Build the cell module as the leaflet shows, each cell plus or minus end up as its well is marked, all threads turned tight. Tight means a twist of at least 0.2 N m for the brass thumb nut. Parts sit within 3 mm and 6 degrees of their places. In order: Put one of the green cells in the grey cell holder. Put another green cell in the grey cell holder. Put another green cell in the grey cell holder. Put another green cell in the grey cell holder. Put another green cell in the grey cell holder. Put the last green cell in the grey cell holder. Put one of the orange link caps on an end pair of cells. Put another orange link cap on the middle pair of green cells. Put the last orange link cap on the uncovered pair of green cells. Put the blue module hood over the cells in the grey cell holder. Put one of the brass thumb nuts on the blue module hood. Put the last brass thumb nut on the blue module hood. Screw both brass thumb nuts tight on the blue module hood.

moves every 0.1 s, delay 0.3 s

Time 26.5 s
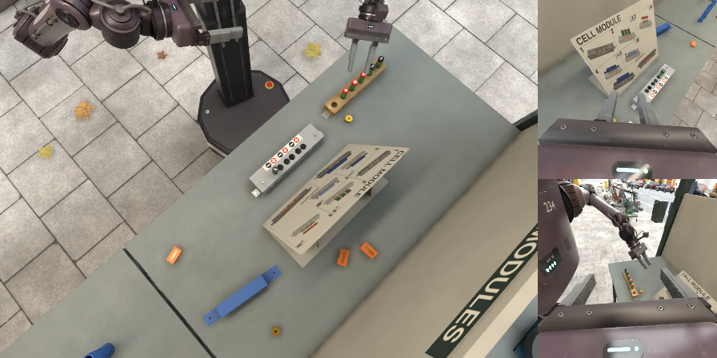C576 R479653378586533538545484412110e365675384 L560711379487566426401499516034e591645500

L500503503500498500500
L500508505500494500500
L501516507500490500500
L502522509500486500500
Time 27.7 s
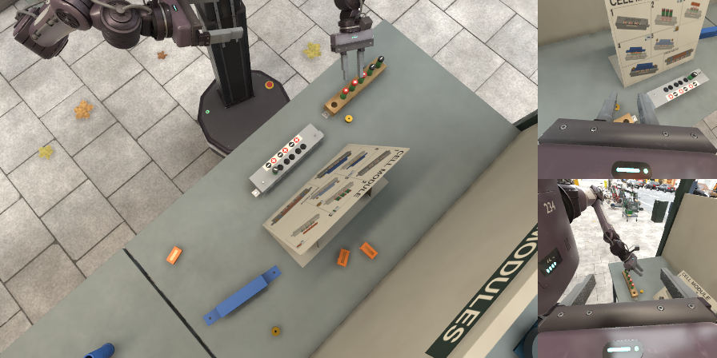C576 R479653378586533539545484412110e365676383 L562731386518567428403499475034e595647489

L501530515500481500500e491542468
L502529514500482499500
L502528514500482499500
L501524512500484500500
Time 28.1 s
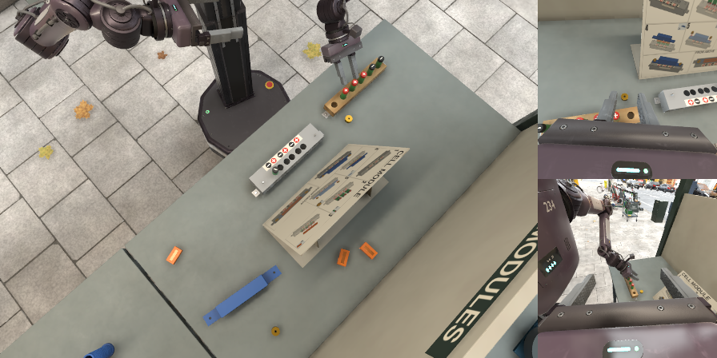C576 R479653378586533538545484412110e365676384 L564746392539568438416499446034e596662474

L500518509501488500500
L501511506500492499500
hold
L500500502500499500500
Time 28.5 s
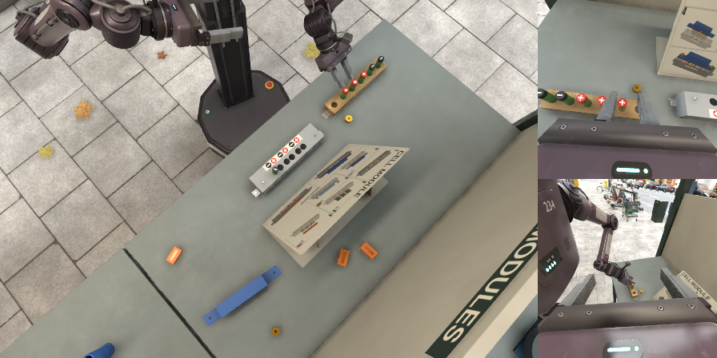C576 R479653378586533539545484412110e365676384 L564758398553569451432500426034e590678461

hold
L500499501
hold
L500501500
